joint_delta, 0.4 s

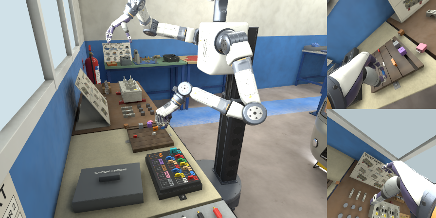R joints 99 24 -69 93 -115 99 -118, 595 -63 1261, 0 0 -100, 100 0 0, 96, tips 15 -12 123, 21 106 124, 4 106 125, -13 107 122, -28 104 102. L joints -9 36 -21 131 3 -76 45, 411 227 864, 5 0 -100, -99 -11 -5, 6, tips 16 -32 124, 16 -60 125, 7 -44 64, -9 -41 57, -21 -40 52. Torso joints 764. Base. Camera 579 1133 1352, -17 -90 -39, -98 19 0

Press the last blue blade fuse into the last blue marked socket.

Rt500500500 L429607647533640540482494t501486495i502513495m500499498r499499499l500500500 B500500500
